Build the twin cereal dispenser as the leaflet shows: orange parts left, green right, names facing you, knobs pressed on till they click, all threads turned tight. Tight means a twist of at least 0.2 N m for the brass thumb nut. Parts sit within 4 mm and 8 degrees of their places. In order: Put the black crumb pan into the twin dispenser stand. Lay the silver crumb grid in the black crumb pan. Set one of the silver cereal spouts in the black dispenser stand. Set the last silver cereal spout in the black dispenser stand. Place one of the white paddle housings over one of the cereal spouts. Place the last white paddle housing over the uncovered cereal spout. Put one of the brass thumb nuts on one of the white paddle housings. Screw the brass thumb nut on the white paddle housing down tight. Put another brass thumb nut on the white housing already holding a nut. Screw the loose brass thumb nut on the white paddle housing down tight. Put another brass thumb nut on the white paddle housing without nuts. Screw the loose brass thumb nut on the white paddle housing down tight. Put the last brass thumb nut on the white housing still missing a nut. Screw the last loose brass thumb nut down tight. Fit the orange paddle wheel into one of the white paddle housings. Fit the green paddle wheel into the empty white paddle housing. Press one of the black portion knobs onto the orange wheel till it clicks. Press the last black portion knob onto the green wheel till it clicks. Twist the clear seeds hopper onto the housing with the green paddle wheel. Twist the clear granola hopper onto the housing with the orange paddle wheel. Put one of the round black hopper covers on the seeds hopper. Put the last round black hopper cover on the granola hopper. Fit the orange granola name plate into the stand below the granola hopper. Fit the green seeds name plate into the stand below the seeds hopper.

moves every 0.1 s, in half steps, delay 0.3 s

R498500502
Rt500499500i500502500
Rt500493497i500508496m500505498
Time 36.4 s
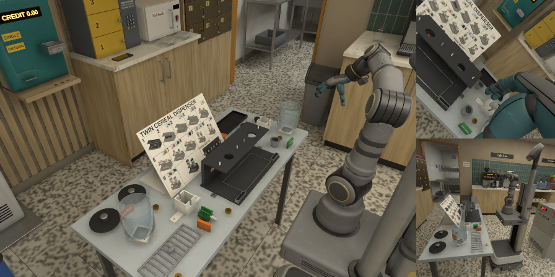C535 R614629501500600500418500557081t513490603i518589604m503590605e612589415

Rt499487493i500515491m500512493
Rt500483489i500517489m500514491
Rt499486489i500516488m500513490
Rt499491492i500509492m500511491
Ri500505493
Rt501498498
Ri500502498
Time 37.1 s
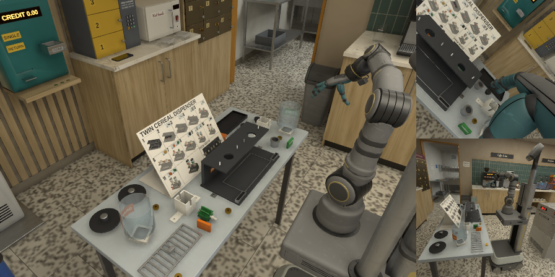C535 R614629501500600500418500557081t512472592i518607594m503605595e612589415

B502495499
B505484498
B510468496
B514455494
B517448492
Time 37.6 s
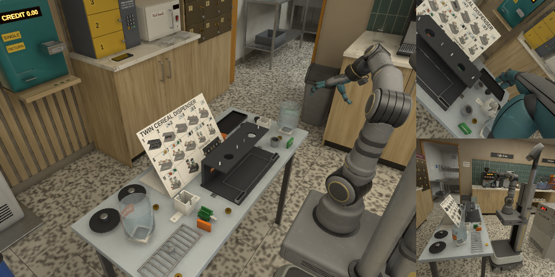C535 R614629502500600500418500557081t513469589i518610589m503611591e613589418

B517448492
B514454493
B510465495
B506481498
hold
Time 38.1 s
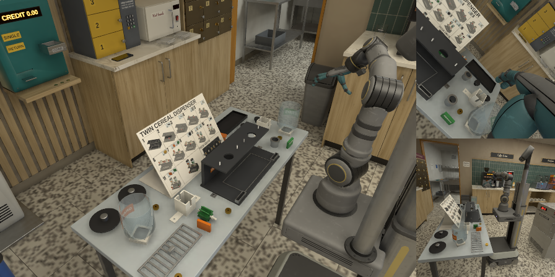C535 R624629526500600500419500559081t513469589i518610589m503611591e621589442

hold
hold
R500500502
hold
hold
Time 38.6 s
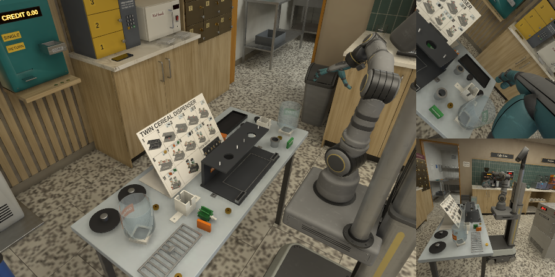C535 R627629533500600500419500559081t513469589i518610589m503611591e622589447

R466526521502500504500t500503503i500496503m500496503
R433550542504500506500t500509508i500490508m500491508
R408570556505500508500t500511508i500488509m500488509
R406572556507500507500t500509506i500488508m500488508
R408574556507500509500t500506504i500488508m500487508
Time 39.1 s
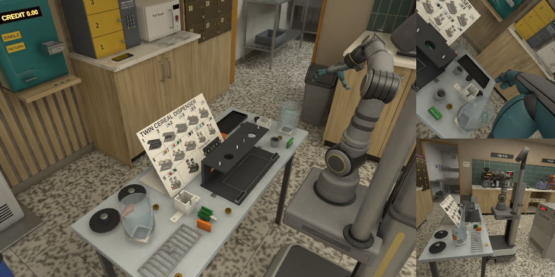C535 R622633536498600501419498559081t513472592i518606593m503607594e621589448

R406572556507500509500t500504502i500489506m500488505
R406572556507500509500t500504502i500488504m500488503
R406572556509500509500t500505503i500485503m500488501
R408574556509500509500t500507504i500489501m500489501
R408574556509500509500t500507503i500493499m500487500
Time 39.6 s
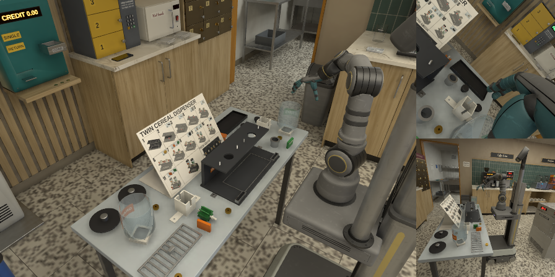C535 R601649549492599505420490559081t513483600i518586605m503588605e613590458

R407572558507500509500t500511503i500493499m500488500
R407572558507500511500t500512502i500492499m500488500
R407572558509500511500t500512501i500490500m500488500
R408572556509500511500t500511500i500489500m500488500
R408572556509500509500t500510500i500488500m500488500
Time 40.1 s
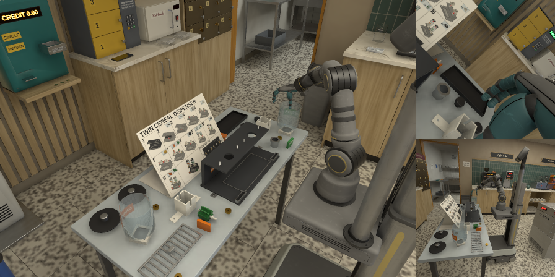C535 R580665562485598510420482558062t513496605i517571605m503569605e601596472

R408574556507500509500t500510500i500488500m500495500
R406572556509500509500t500510500i500494500m500495500e455566558
R406572556509500509500t500510500i500496500e457572556
R406572556509500509500t500511500e460578554
R412568554507500509500t500504499i500496499m500498499
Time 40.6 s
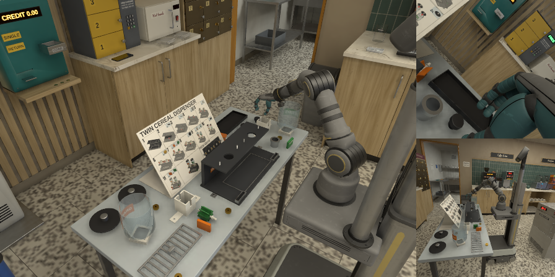C535 R559682574478596515422473556031t513512605i517555606m503555605e591608486

R439546537505500508500t501516496i500489497m500495498
R469520519504500506500t500505500i501500500m500501500
Rt501510498i500496499m500498500
Rt502518493i499491496m500495498
R500500500t500498501i500504501m500501501
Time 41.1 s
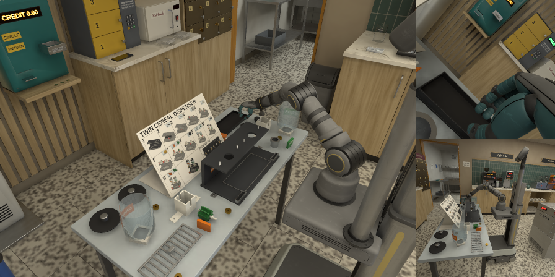C535 R543695584473594519423467555009t513527603i518547604m503551604e585622495

hold
R496504502
R471524519502500504500m500502500
R449544533504502506500
R454542530
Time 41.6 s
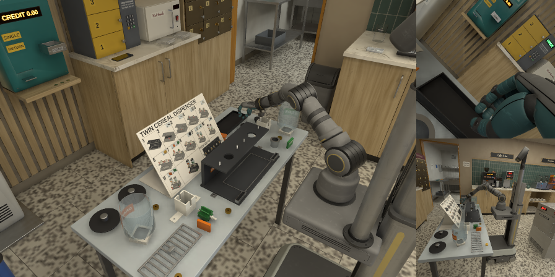C535 R543695584472594520423466554012t513527604i518552605m503552605e585622495

R475522516
hold
hold
hold
R498522502
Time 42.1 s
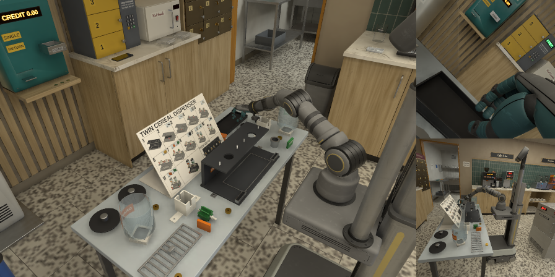C535 R535701589470593522425463554015t513526605i518553605m503553605e583631499

R496544504
R497556506
R498548504
R498540502
R500536500
R500524500
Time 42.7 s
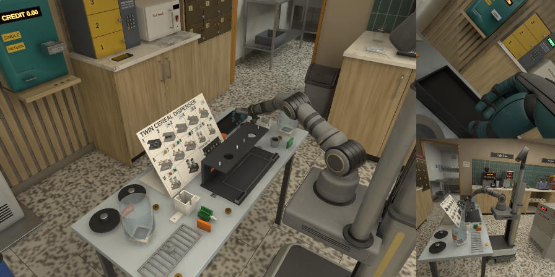C535 R535708590470593522425463554015t513526605i518553605m503553605e583637501

R500512500
R500502500
Rt500504500i500497500m500498500
Rt500506500i500495500m500495500
Ri500494500
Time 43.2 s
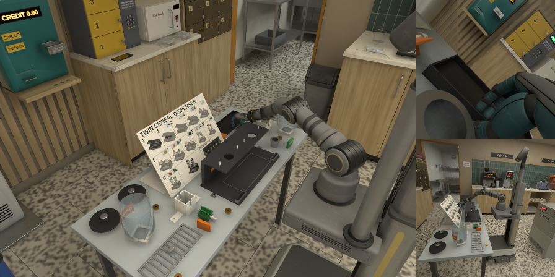C535 R535714590470593522425463554015t513526605i518553605m503553605e583640502

Rt500505500i500494500m500495500
Rt500505500i500494500m500495500
Rt500505500i500494500m500495500
Rt500502499i500497499m500499500
Rt501516493i498488494m501495497
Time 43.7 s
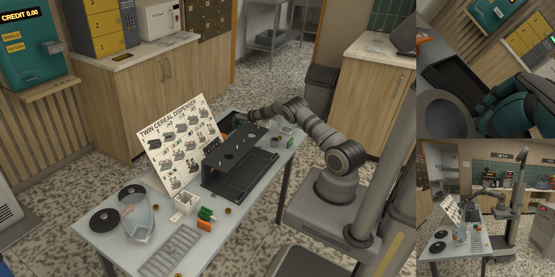C535 R535714590470593522425463554003t513532605i518547606m503548605e583640502

Rt504530483i498480489m501491494
Rt506538474i498474483m501488492
R500496500t506536476
R500484500t506534478i498473484m501487493
R500470500
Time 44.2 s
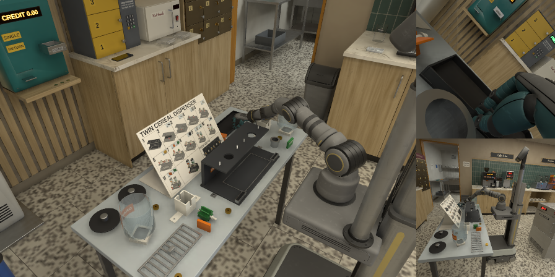C535 R535715590470593522425463554000t513535604i517544606m504546605e583640502

R500452500
R500440500
R500452500
hold
R500494500
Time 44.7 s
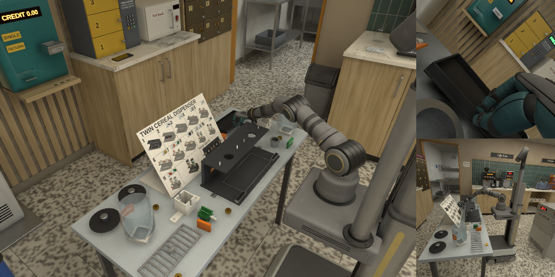C535 R535709590470593522425463554000t513536603i518544606m502546605e584635501

hold
hold
Rm503486492
R502492498
R513462489
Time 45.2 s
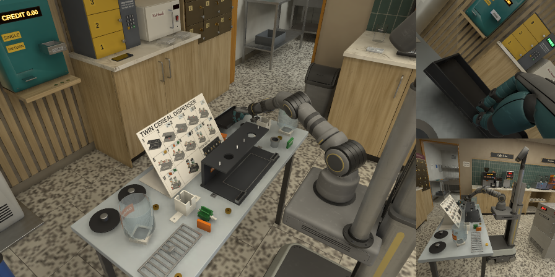C535 R535704590470593522425463554000t513536603i518544606m502546605e584633500

R526428480e502440474
R536402475
R540396472
R540394472
R540394470500498500500
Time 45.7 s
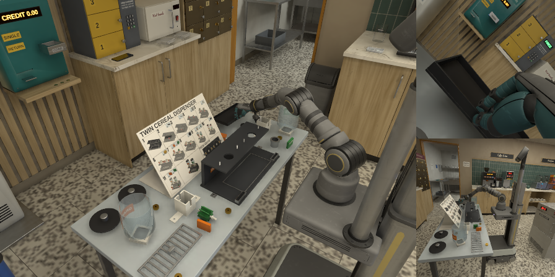C535 R539694587470593522425463554000t513536604i518544606m501545605e584625496

R540394470
R538402473
R527432482
hold
R504492500
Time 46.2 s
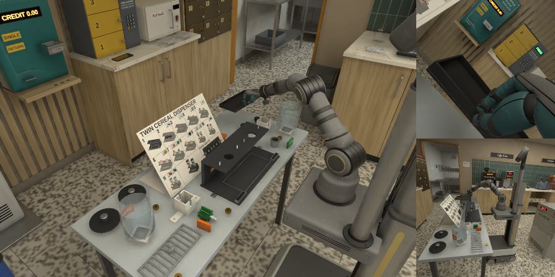C535 R547671581469593522424462554000t513536604i518544606m501545605e589609486

hold
Rt504534478i497472483m503487492
hold
B496504500
B488512500
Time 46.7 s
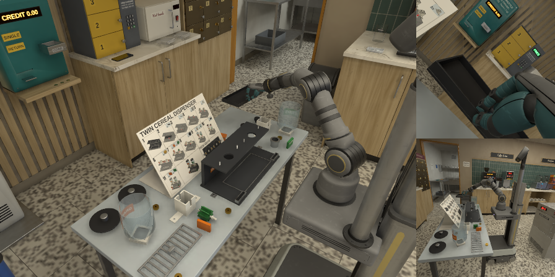C535 R549667580470593522424463554000t513536604i518544606m502545605e591607485

R500496496 B478521499
B470529499
B464535499
B458541499
B454545499
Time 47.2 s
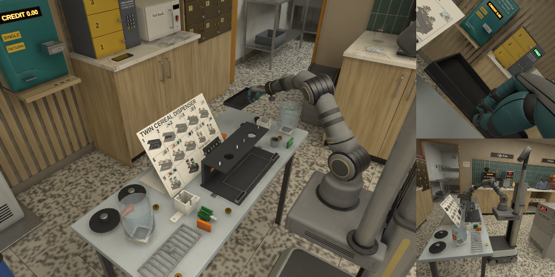C535 R551667570470593522424463554000t513536604i518544606m504545605e593607474

B451548499
B450548499
B451547499
B455544499
B460539499
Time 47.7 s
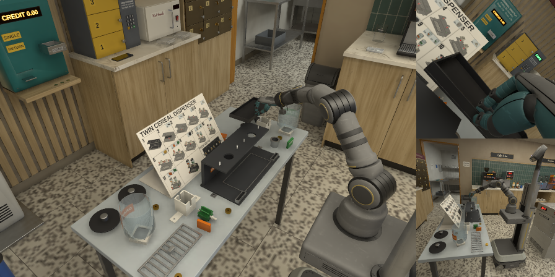C535 R557667537470593522425463554000t513536604i518544606m504545605e598607442

B466533499
B473526499
B481518500
B491509500
Rt505533479i497473483
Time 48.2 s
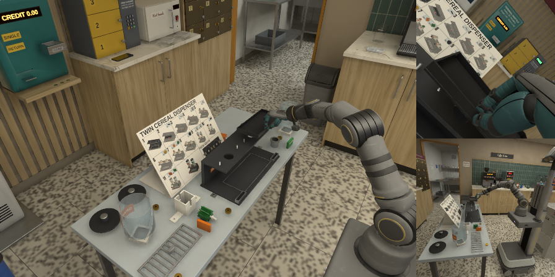C535 R562667510470593522425463554000t513536604i518544606m504545605e603607415

hold
hold
hold
hold
R502496456
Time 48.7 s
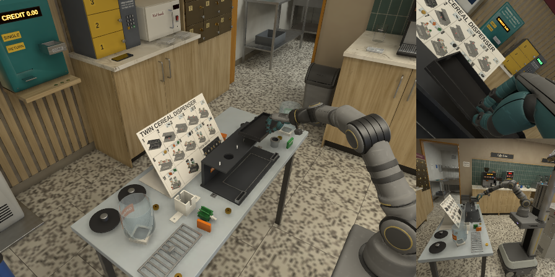C535 R563667508470593522425463554000t513536604i518544606m504545605e603607412

R504494409502500500500
R505492375502500498500
R507498371502500498500
R506524383502500498500
R505554399502498498500
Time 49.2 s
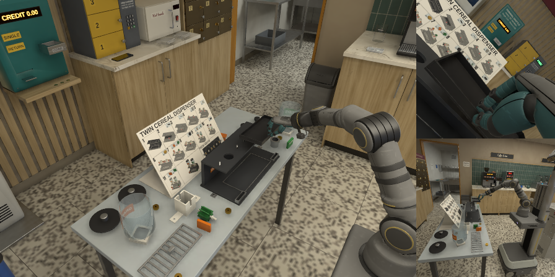C535 R563666495470593523425462554000t513536604i518544606m504545605e607599402

R504590431502498496500
R501612462
R499624488502500498500
R494620503502500498500
R481600516502500496500
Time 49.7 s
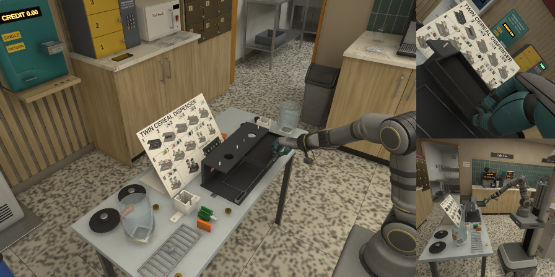C535 R564680475472593524424463553000t513536604i518544606m504545605e611594395

R464576527
R453552536500502496500
R447538539500502496500t506533479m500485491
R445528541
R447524539500500496500
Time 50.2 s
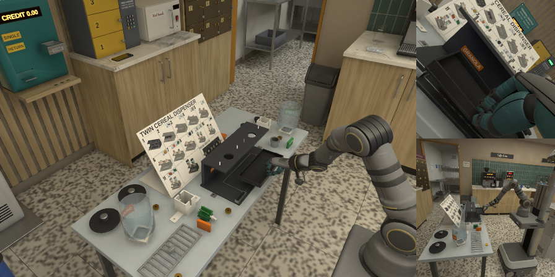C535 R559702479474593525423465553000t513536604i518544606m504545605e598606407

R462514527
hold
hold
hold
hold
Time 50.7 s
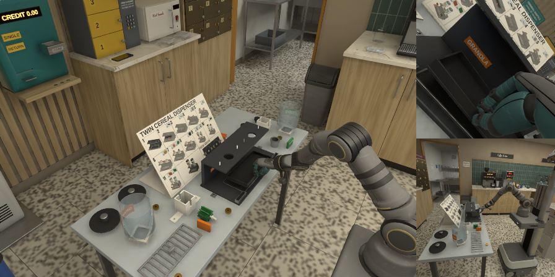C535 R550707486477594524422467554000t513536604i518544606m503545605e592613411

hold
hold
hold
R500498502
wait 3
R498506500507498491500
R498514500511498483500
R498520500511498485500
R498522502505500492500
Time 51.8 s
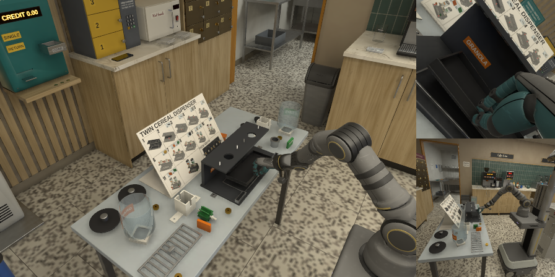C535 R550707486477594524422467553000t513536604i518544606m503545605e592613411

R493514507
R487508509t505532480m501485490
R489506507504500506500
R496510500507500509500
R499508494507500509500
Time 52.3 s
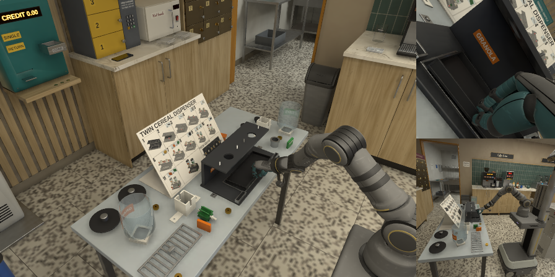C535 R549711487484594529419471551000t513536604i518544606m503545605e589616411

R495502490
R495500492500500502500
hold
R500500500
hold
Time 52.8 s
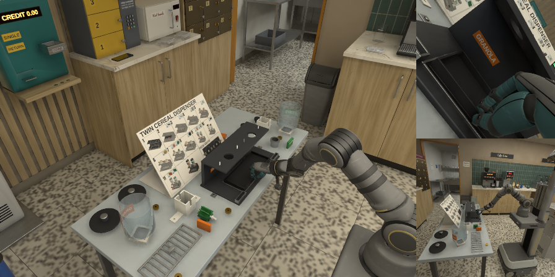C535 R547712486480593532421465550000t513536604i518544606m504545605e587618411

hold
R500498500498500500500t502518492i498485493m500492496
Rt499500500i500499500m500499500
Rt500499500i499501500m500501500
Rt500499500i499501500m500502500
Rt500499499i499502499m500502499
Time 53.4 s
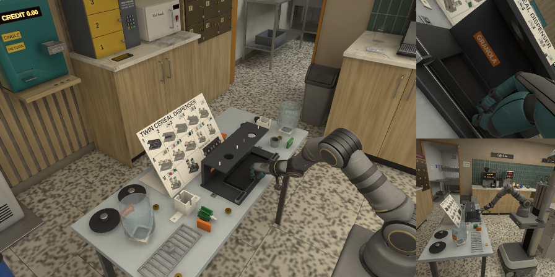C535 R547712486480593531421466551000t513534604i520545606m503545605e587618411

Rt500498499i500502499m500503499
Rt500493500i500509499m500507500
Rt500492501i500507500m500505501
Rt500495500
Rt500498500m500501500
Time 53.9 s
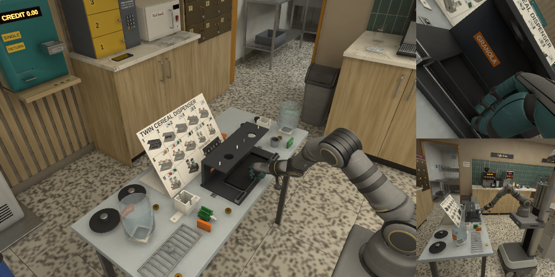C535 R547712486480593531421466551007t513530604i518549605m503550605e587617411

R500492500
R500478500
R504456498
R513436491
R515436491
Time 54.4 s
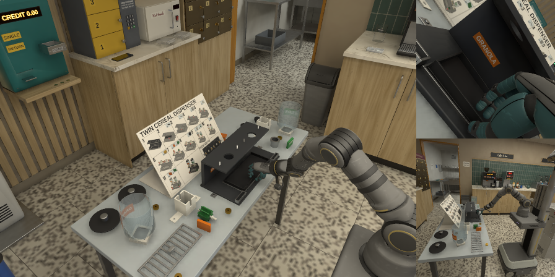C535 R547711486480593531421466550016t513525604i518554605m503553605e588617410

R509460493
R504486498
R500498500
hold
hold
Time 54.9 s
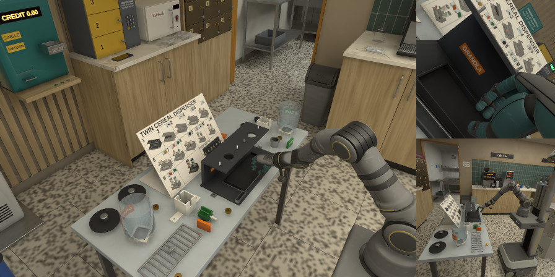C535 R549701484480593531421466551016t513525604i518554605m503553605e592609406

R527476482t500495500i500505500m500505500
R549456464
R549456466
hold
R506496497
hold
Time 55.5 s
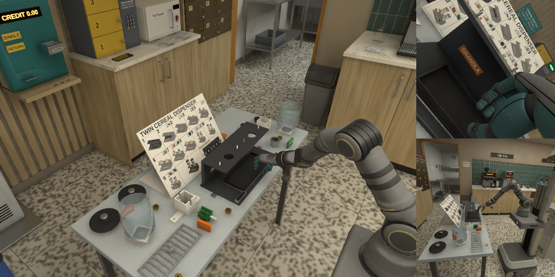C535 R555696481480593531421466551024t513521604i518558605m503557605e597603402

hold
hold
B501504500
B502512500
B503521500
B504530500
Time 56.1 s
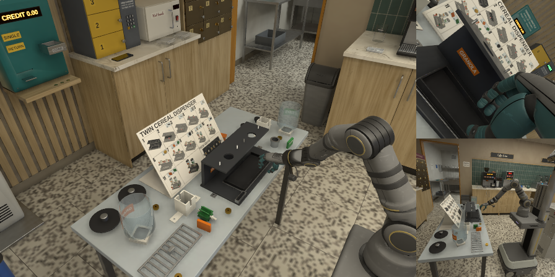C535 R556694479480593531421466551026t513520604i518559605m503558605e598602401

B505538501
B506546501
B508552501
B509558500
B509564500
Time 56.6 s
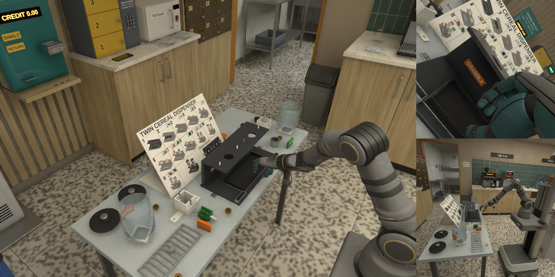C535 R546694469480593531421466550026t513520604i518559605m503558605e586602389

B509568501
B510571501
B511573501
B511574501
B511573501
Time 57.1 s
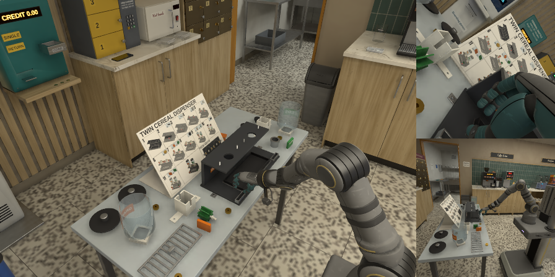C535 R523694446480593531421466550026t513520604i518559605m503558605e563602365

B510572501
B510570500
B509566500
B509561501
B508556501
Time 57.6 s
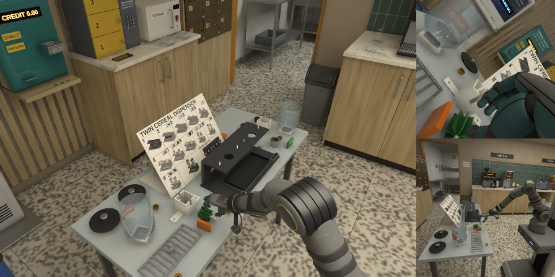C535 R496694419480593531420466550026t513520604i518559605m503558605e536602338

B507550501
B506542500
B505534500
B504526500
B503517500
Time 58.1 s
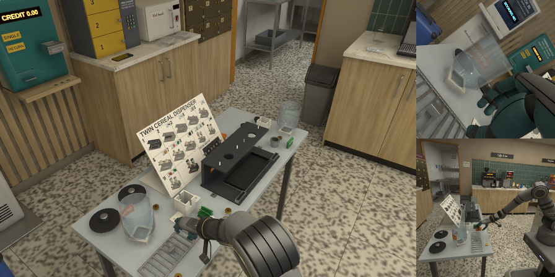C535 R475694397480593531420466550026t513520604i518559605m503558605e517602318

B501508500
hold
hold
hold
hold
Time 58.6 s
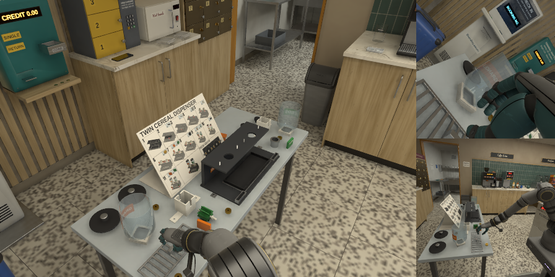C535 R469694390480593531420466550026t513520604i518559605m503558605e511602313

R487526535484496505500
R475550564471492511500
R479552562473494508500
R491528531
hold
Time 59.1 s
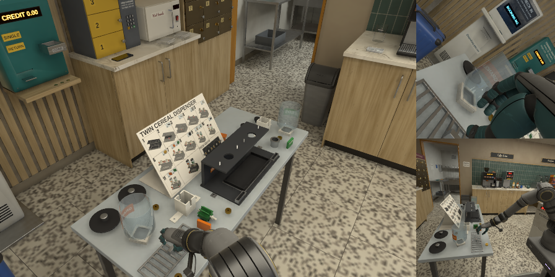C535 R467696393478594526420467550026t513520604i518559605m503558605e510607319

hold
hold
hold
hold
hold
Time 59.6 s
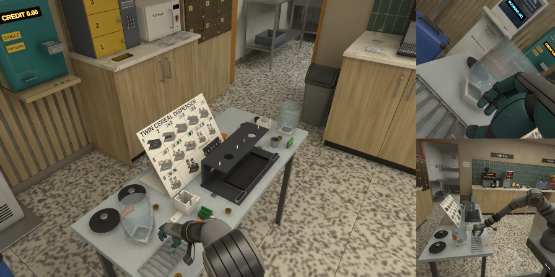C535 R465702399474595517420469552026t513520604i518559605m503558605e509612324

R498500500
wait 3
R508516503500506500500
R515532507500510500500
R515544507500510500500
R506546505
R500546502
R500542500
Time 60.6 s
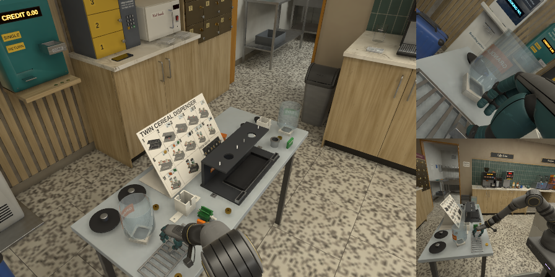C535 R467706400475595518423469555026t513520604i518559605m503558605e508614325

R500528500
hold
hold
Rt500502500i500497500m500497500
Rt500504500i500495500m500495500
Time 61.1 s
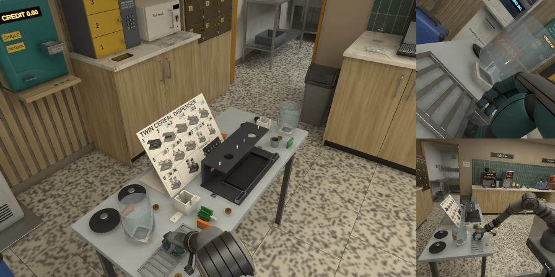C535 R467714400475595518423469556026t513520604i518559605m503558605e505619328

Ri500495500m500495500
Rt500503501i500495500m500495500
Rt500503501i500495500m500495500
Rt500503500i500494500m500499500
Rt500506500i500494500
Rt500506500i500494500
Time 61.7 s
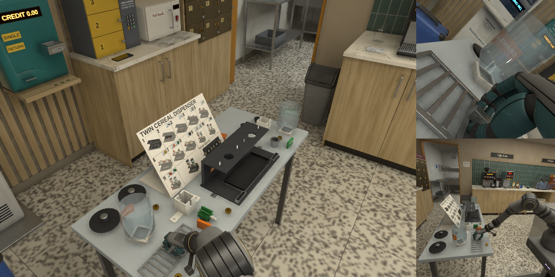C535 R467714400475595518423469556016t513524605i518553606m503553605e505619328

Rt500501500i499497499m500499500
Rt500505498i499495498m500497499
Rt501509496i499492496m501496498
hold
R500498500t501510497i499492497m500497499
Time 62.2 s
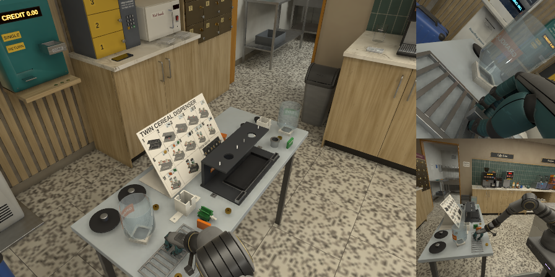C535 R467714400475595518423469556010t513527605i518549606m503550605e505619328

R500486500
R500472500
R500450500
R500440500
R500452500
R500476500
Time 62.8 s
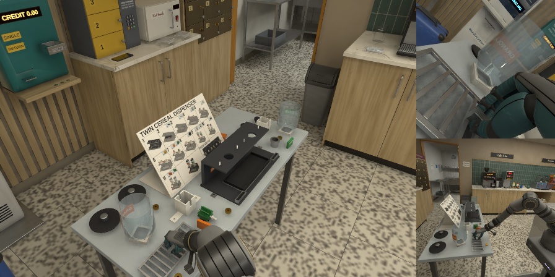C535 R467710400475595518423469556009t513527604i517548605m503549605e506616326

hold
hold
hold
R529474481
R555450461
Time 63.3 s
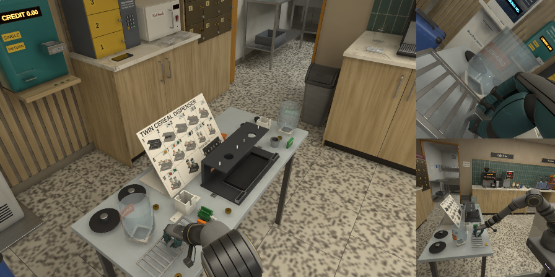C535 R467704400475595518423469556009t513527604i517548605m503549605e508613324

R576430445
R574434445498500500500
R551456463
R525480482
hold
